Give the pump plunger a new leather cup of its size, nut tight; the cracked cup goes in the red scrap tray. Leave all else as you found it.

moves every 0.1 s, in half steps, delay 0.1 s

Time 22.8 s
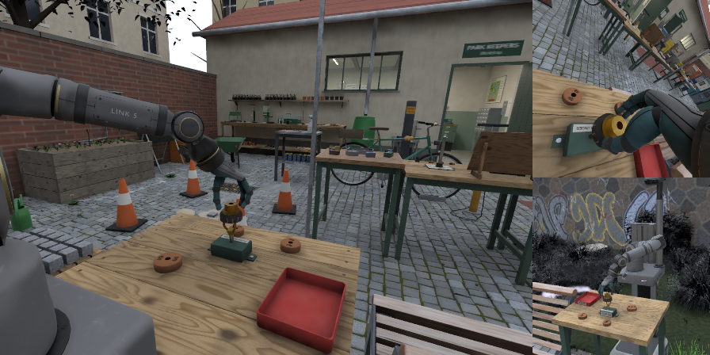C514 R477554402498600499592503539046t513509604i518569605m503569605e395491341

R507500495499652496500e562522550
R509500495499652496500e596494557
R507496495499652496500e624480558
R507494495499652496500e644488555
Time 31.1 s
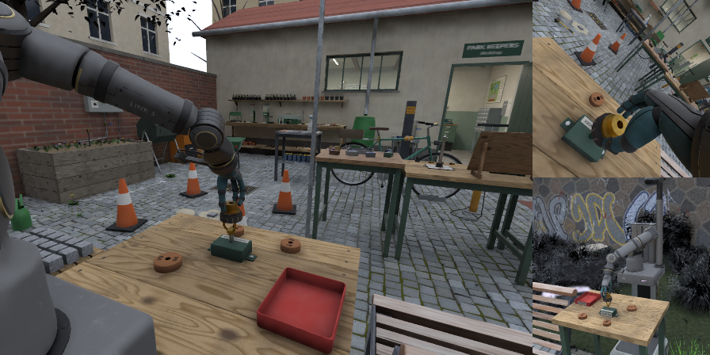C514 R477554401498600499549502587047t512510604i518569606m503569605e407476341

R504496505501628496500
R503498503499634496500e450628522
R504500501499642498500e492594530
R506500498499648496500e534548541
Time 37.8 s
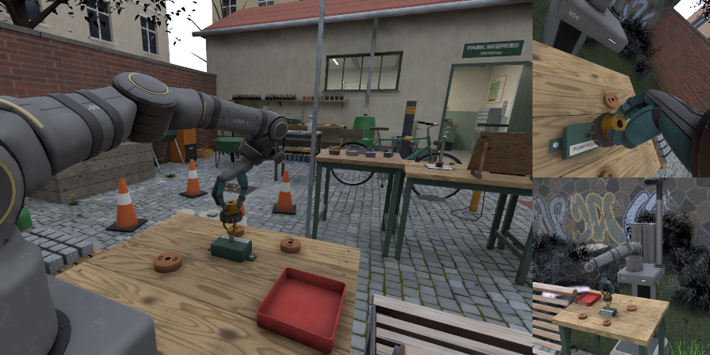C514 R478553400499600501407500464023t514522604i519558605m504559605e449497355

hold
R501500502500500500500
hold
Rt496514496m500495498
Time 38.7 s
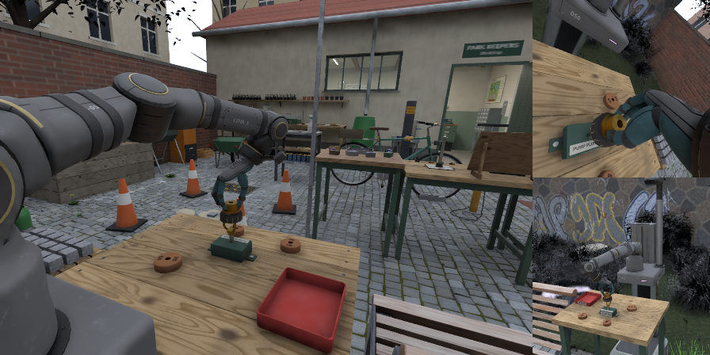C514 R478553400499600501407500464024t513522604i519558606m503559605e449497355

R494500502497560499500t499499499i500502499m500502500
R496498499498594501500t499498499i500502499m500503500
R496498499498620501500t499493500i499507500m500507501
R497498499498636501500t499490500i499509500m500508500
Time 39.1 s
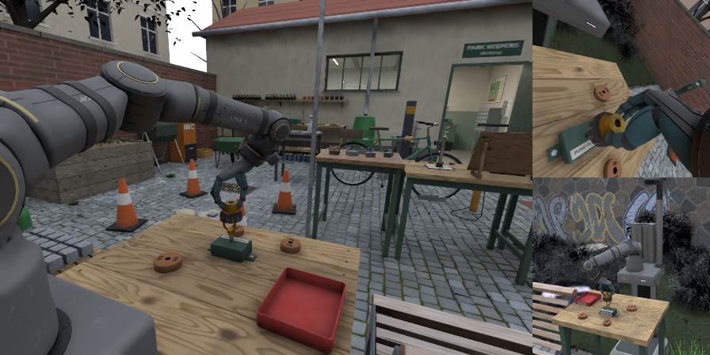C514 R477553401500600501400500498031t513518604i519561605m503562605e446493355

R500498500498642501500t500490500i499507500m500505500
R502500499499646503500t500495500
R502500499499646503500t500499500m500501500
R501500497499646503500
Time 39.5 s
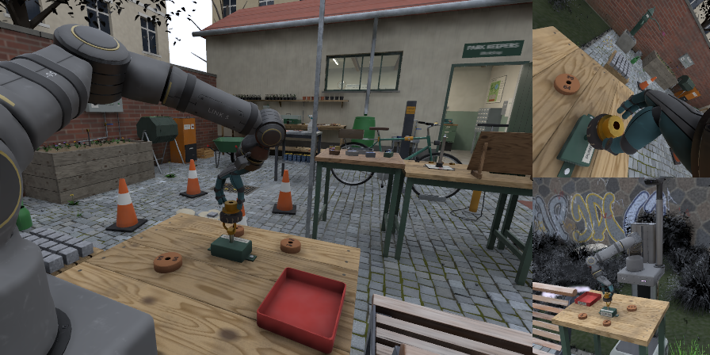C514 R477553402500600500427500569047t512509604i518569605m503568605e434483352

R503500497498646501500
R503500497500646500500
R505500496500646500500
R505500496500642500500e389518461
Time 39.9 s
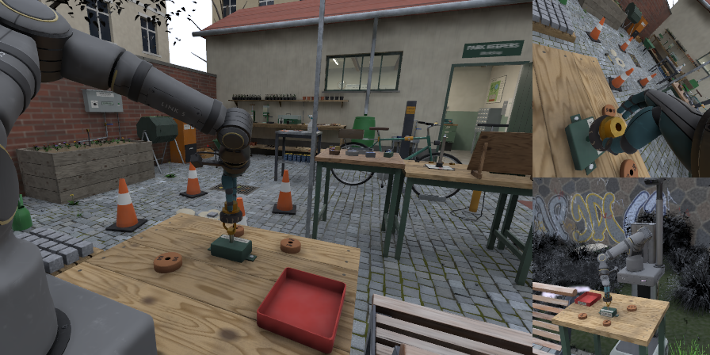C514 R477553402499600499498501600047t512509604i518569605m503569605e418476345

R504498499499638498500
R504498501499632498500
R504496505501626496500
R504496505501626496500
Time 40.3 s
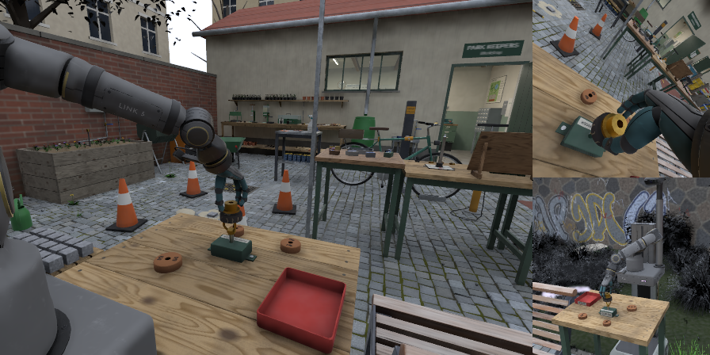C514 R477553401498600499567502574047t512509604i518569605m503569605e402480340

R503498503501632496500e465610521
R504500499499638498500e502574529
R505500496499644498500e542532542
R507498495499648496500e576504554
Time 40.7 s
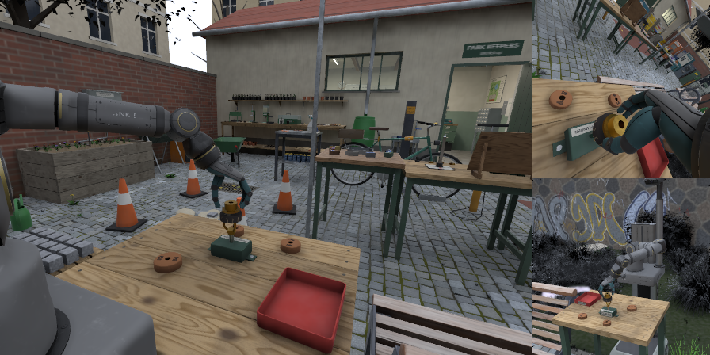C514 R477553402497600500599503513047t512509604i518569605m503569605e394497342

R507498495499650496500e605484558
R507494495498650494500e629482559
R507494495499648496500e646492555
R506492498499648496500e661510548
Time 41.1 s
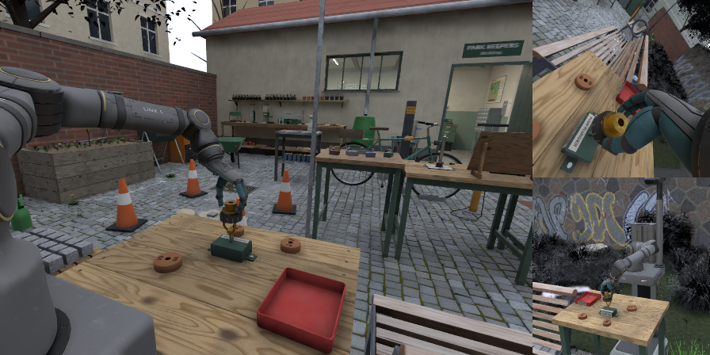C514 R477554401498600500578502438047t512509604i518569605m503569605e408496351

R504494499499648498500e669524534
R502494499498632501500
R501496497498604501500e629524506
R501498496499578503500e604506495
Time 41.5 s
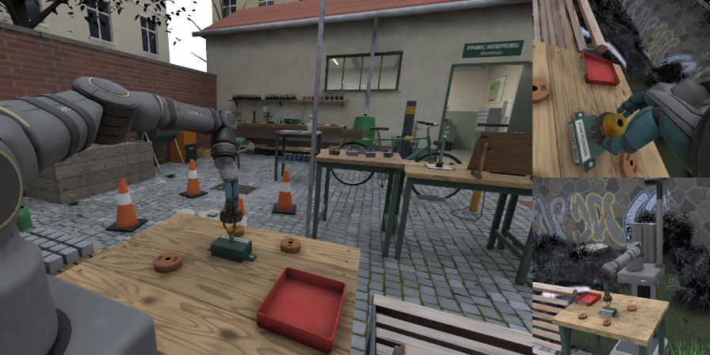C514 R477553401500600501513501401047t512509604i518569605m503569605e432499357

R499498496501558502500e577492490
R499496498503538501500
hold
hold
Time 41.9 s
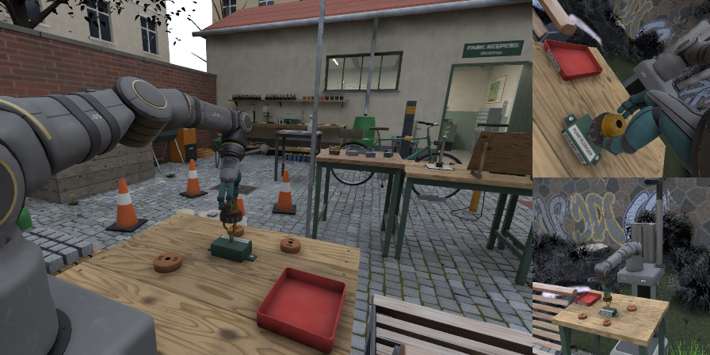C514 R477553401500600500482500402047t512509604i518569605m503569605e446499356

hold
hold
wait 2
Rt500504500i500496500m500497500
R502500499500498500500t500510500i500491500m500491500
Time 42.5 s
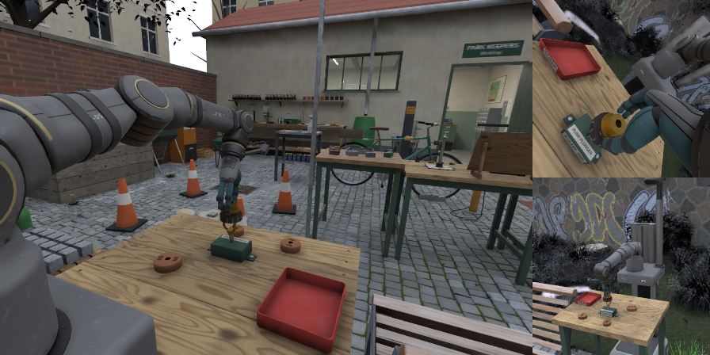C514 R477553401500600501480501402047t512509604i518569605m503569605e447499356

Rt500513500i500488500m500488500
Rt500511500i500489500m500489500
R502498499500498500500t501503500i500498500m500499500
R502498499498494501500t501508498i499495499m500500499
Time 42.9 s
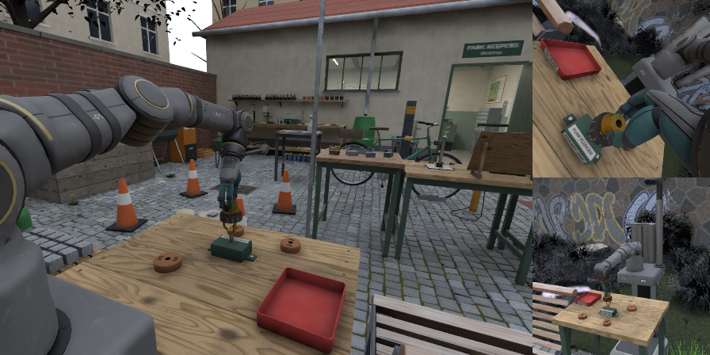C514 R477553401500600501481501402025t512520604i518559605m503558605e447499356

R503498501498486501500t502515496i499491497m500498498
R503500501498470501500
R501500502500434500500t501516496i500488497m500495499e429480504
R501498502502398499500t501515496
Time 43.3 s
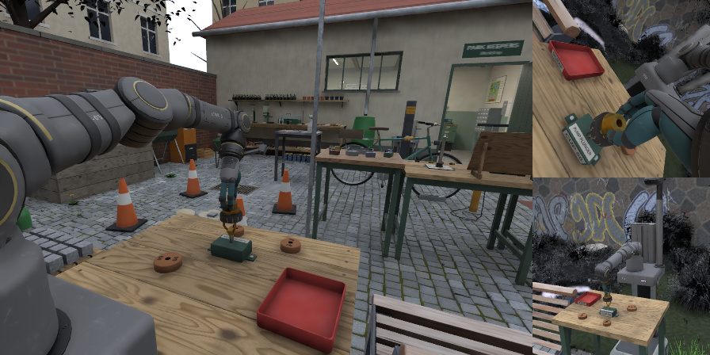C514 R477553401499600500491500400024t513522604i517559605m503558604e446499356

R501498502502370499500
R503498501502356499500e353430467
R503498501500350500500
R503498501499348498500
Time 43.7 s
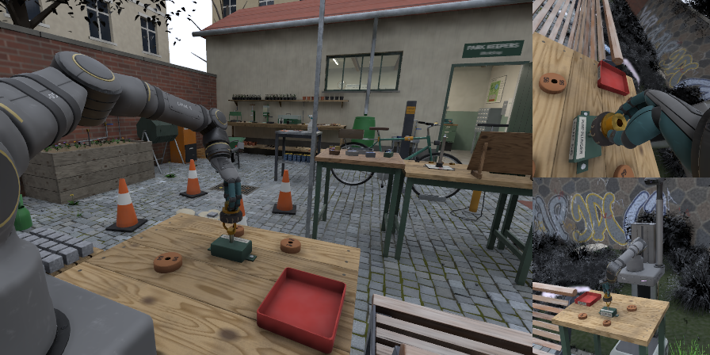C514 R477553401499600501555501416023t512523604i518559605m503558605e428491355

R502498499499348498500
R502498499501348497500e450400418
R502498499501348497500
R500500500502348499500
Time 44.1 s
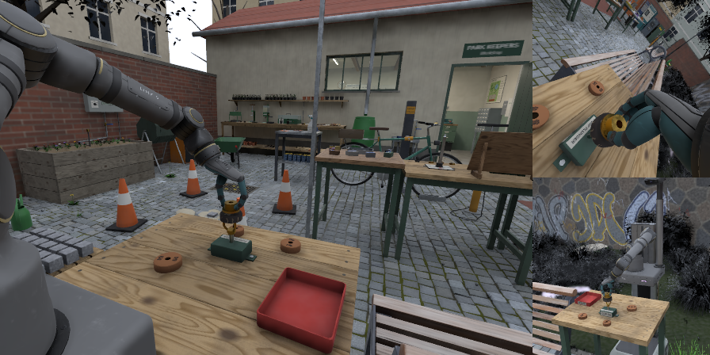C514 R477553401499600500598501483023t511521604i518557605m503557605e412478344

R500502500502348499500
R498502501502354499500
R498498501504384499500
R498498501504416499500e595454456
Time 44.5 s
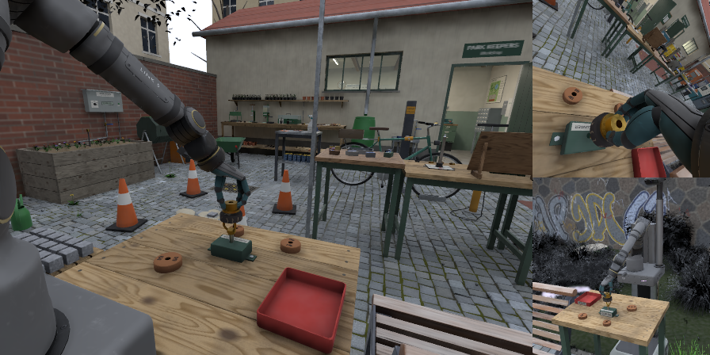C514 R477553401499600499581502559023t513521604i518557605m503556604e420462333

R499498503502444499500
R499498503502458499500
R498498501500464500500
R501498502502464499500t501515496i499491497m501498499
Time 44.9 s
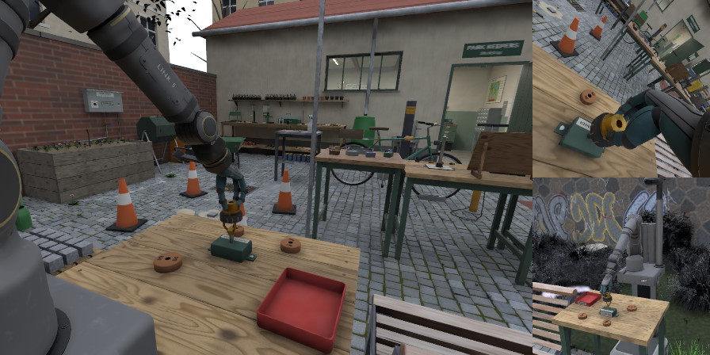C514 R477553401499600500558501582023t513521604i518557605m503557604e433456327

R501498502502464499500t501513497i499492498
R501498502502464499500t501512497
R501498502502450499500t501511498i500492499m500498500
R501498502502422499500i500492498e514514521
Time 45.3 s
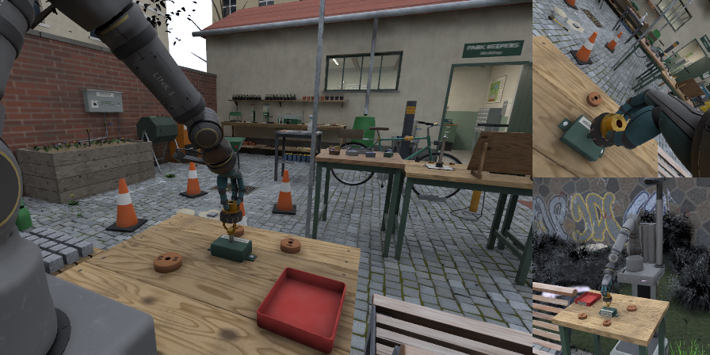C514 R477553401499600500541501591024t512521604i517558605m503557604e435455326

R501498502503392501500e509530544
R501498504504368501500t501512497i500491497m501497499e506554572
R501498504504356499500t501514496i499490497m501496499e507578593
R501498502504350499500t501516495i499490497e509600603
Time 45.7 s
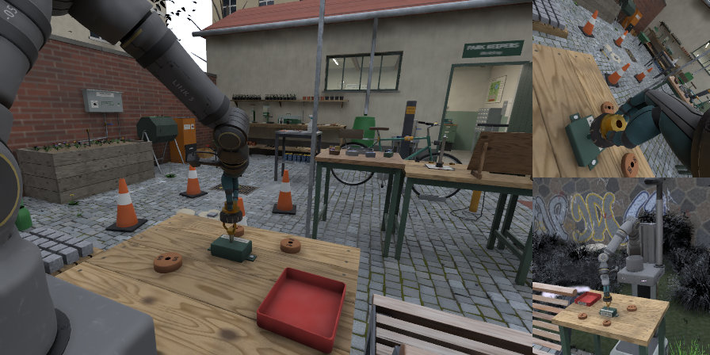C514 R477553401499600500486500599024t513520604i518557605m503557605e437459332

R503498501502348499500t501518495e513620604
R502498499500348500500e520632595
R500498500500348500500t499518495
R499500498498348501500
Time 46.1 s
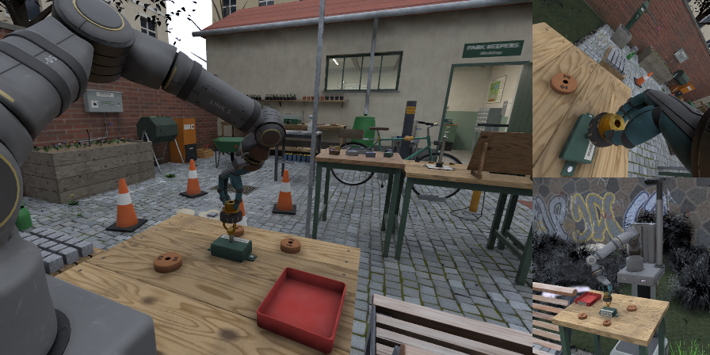C514 R477553401500600501419500558023t515521604i517558605m504556605e439475347

R499500498498354501500
R501500497498370501500t497517495e548588523
R501500497498396501500
R501500497498432501500e519554510
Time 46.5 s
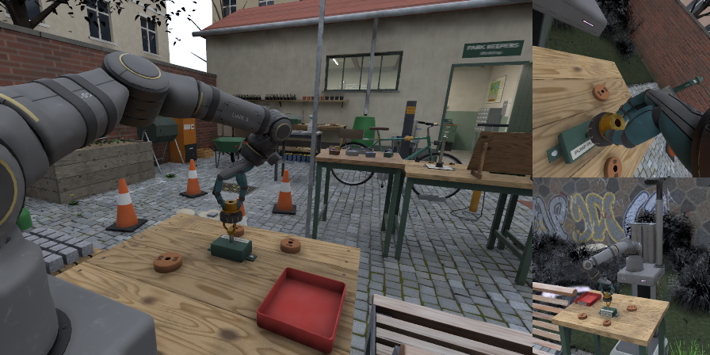C514 R477553401500600501401500486023t514522604i517558605m504557605e447491354

hold
Rt498515496
Rt498510497i500492498m500498499
hold
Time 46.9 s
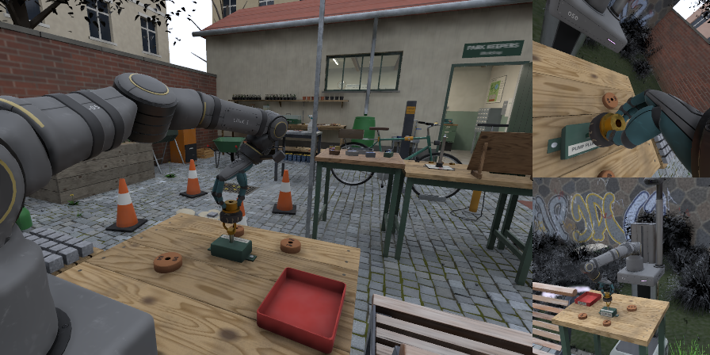C514 R477553401499600500406499465023t513522604i517558605m504557605e449497355

Rt498512497i500491498
R500500500500502500500t499508498i500494499
R500500500500504500500t500502500i500499500m500499500
R500498500500514500500t501499500i500501500m500501500
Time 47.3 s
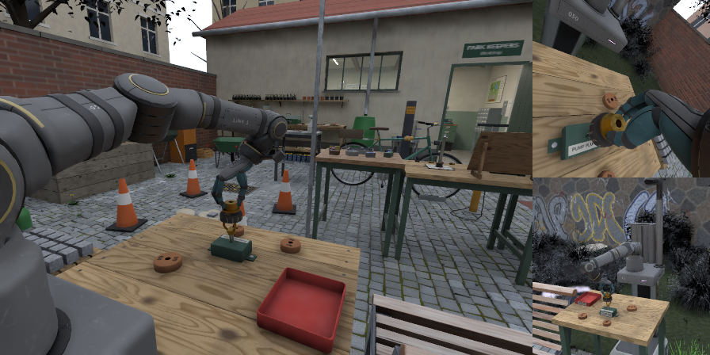C514 R477553401499600500406499465024t512521604i518559605m504557605e449498355

R500498500500534500500t500499500i500502500m500502500e487474494
R498500501500560500500t500498500i500502500m500503500
R497500499500592500500t500498500i500503500m500503500
R496500499500618500500t501493500i500507500m500507500
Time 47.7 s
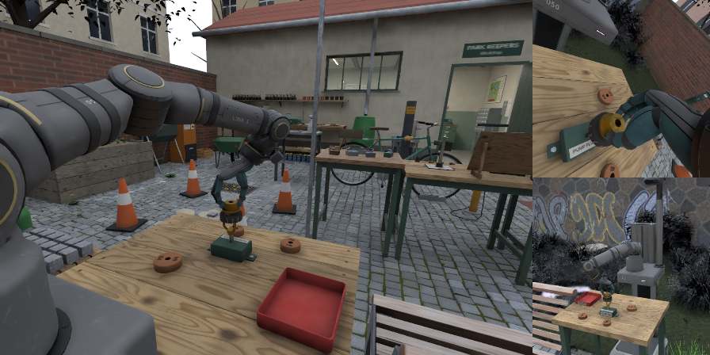C514 R477553401499600500401499484029t512519604i518561605m503560605e448495355

R498498501498636501500t501489500i500508500m500508500
R498498501498642501500t501490500
R502498499498644501500t500496500m500504500
R502498499498646501500e403446466
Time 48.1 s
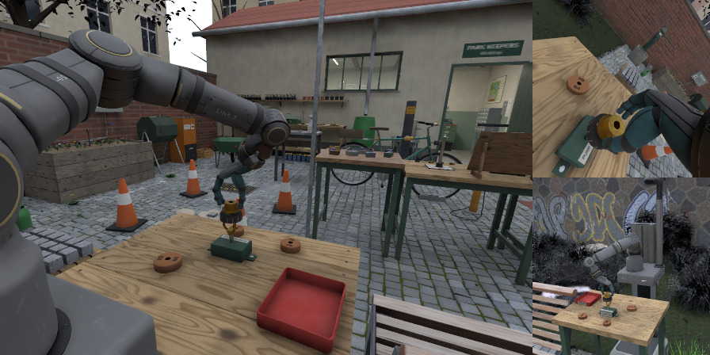C514 R477553402500600500415500553047t513508604i518569605m503568605e438484352

R503500497501646502500
R503500497501646502500t500501500
R503500497500646500500
R505500496498644501500
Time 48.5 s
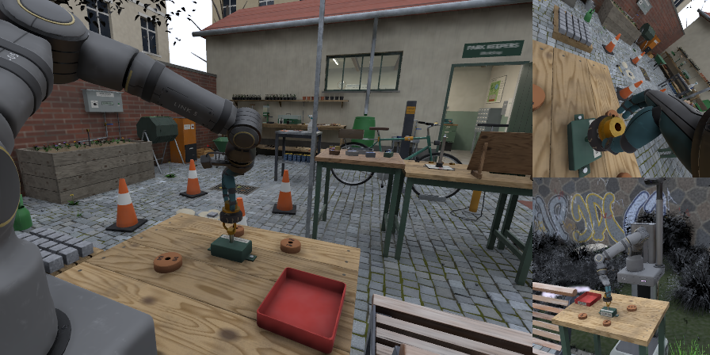C514 R477553402499600500479500598047t513509604i518569605m503569605e423476347

R504498499500640500500
R504498499500636500500
R504498501501630497500
R505496502501626496500
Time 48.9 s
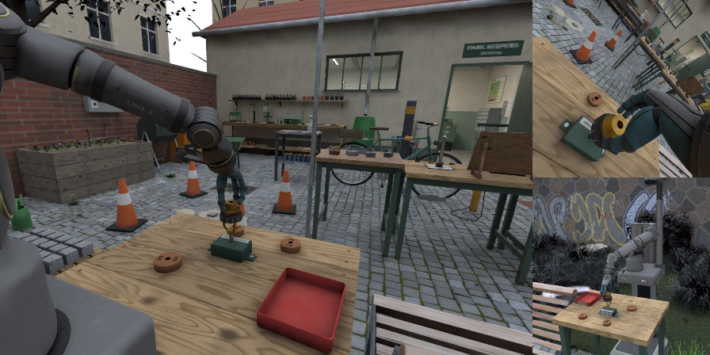C514 R477553401498600499553502585047t513509604i518569605m503569605e406476340

R504496505501626496500
R503498503499632496500e461612522
R504500501499638498500e503576533
R508500497499644498500e540534541
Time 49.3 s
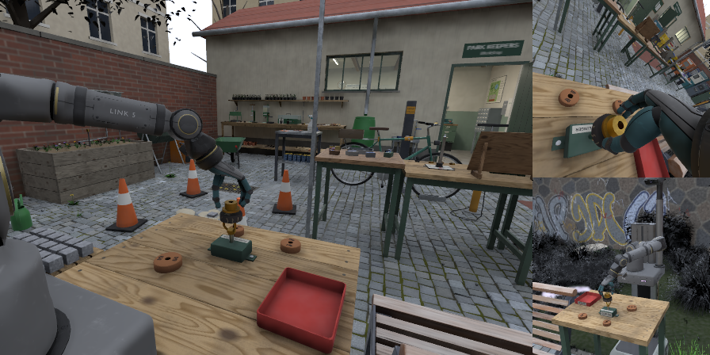C514 R477553402498600499595502533047t513509604i518569605m503569605e394493341

R509498495499646496500e570506550
R507498495499648496500e600488556
R507494495498648494500e627486559
R505494496499648496500e644496555
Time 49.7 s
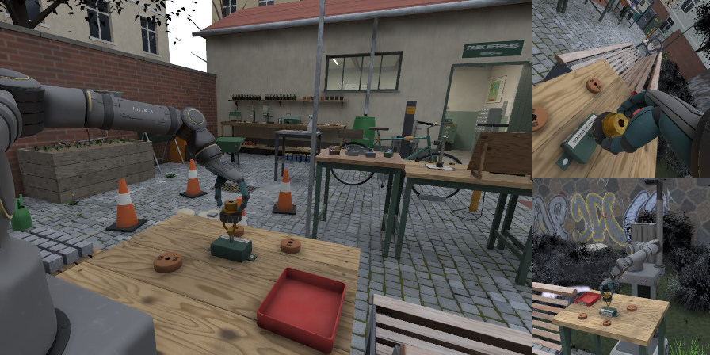C514 R477554401498600500590502456047t513509604i518569605m503569605e403496348

R503492497499646496500
R502494499499646498500e668524537
R501494497498630501500
R501496497499604503500e630520508
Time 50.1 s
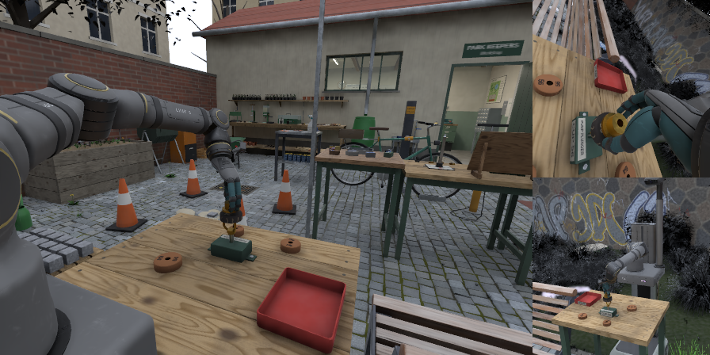C514 R477553401500600501531501405047t513509604i518569605m503569605e425498356

R501498497499580503500e610508493
R499498498501558502500
R500496500501538502500e554496490
R500496500
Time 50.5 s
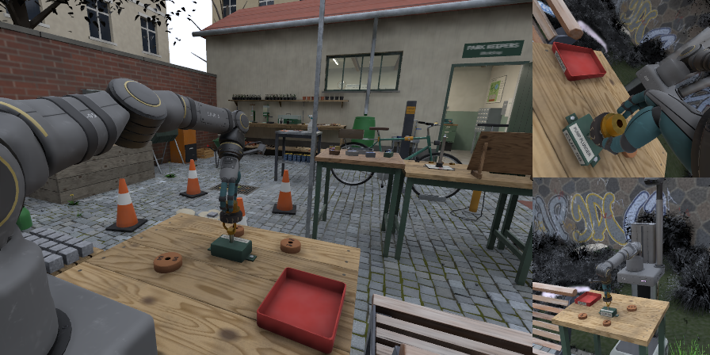C514 R477553401500600500488500401047t513509604i518569605m503569605e444500357

hold
hold
hold
hold
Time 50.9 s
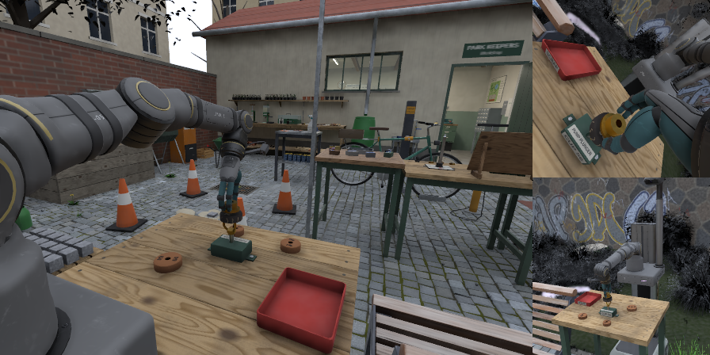C514 R477553401499600500482500402047t513509604i518569605m503569605e447499356

hold
R502500499500498500500t500501500i500499500m500499500
Rt500507500i500493500m500494500
Rt500512500i500488500m500489500
R502498499500498500500t500512500i500488500m500489500
Rt500501500i500499500m500500501
R500498500500494500500t500504499i500497499m500501500
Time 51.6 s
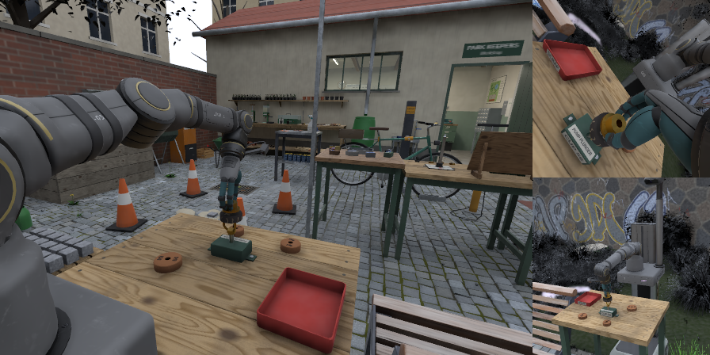C514 R477553401499600500483500401028t513519605i518560606m503560605e447500356

R501500502500486500500t501510497i499493498m500499499
R501500502500470500500t501515496i499490497m500496498
R501500502502434499500t501509498i499492498m500497499e427472502
R501498502502398499500i500491498m500496499
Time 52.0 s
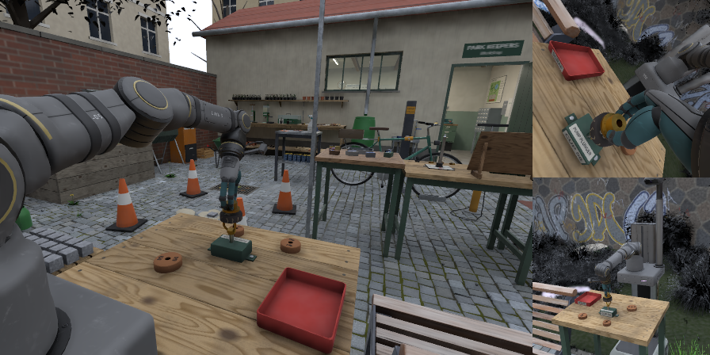C514 R478553401500600500490500401025t513522604i518560605m503560605e446499357

R498496501502370499500t500509498i500490498e355442485
R500496500500356500500t499510497i500489498m500495499
R500496500499350498500t499512497i499488498
R500496500499348498500t499513497m501494499e391410430
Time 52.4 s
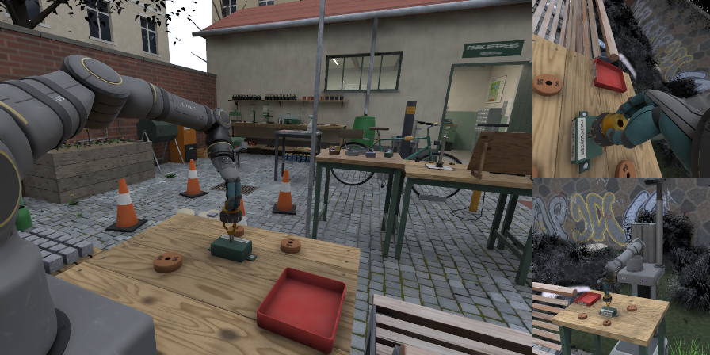C514 R477553401499600501548501412023t514523604i518559605m503559604e427491355

R499498498499346498500
R499498496499346498500t500514496i500490497
R499498496499348498500e494394415
R499500496501350497500
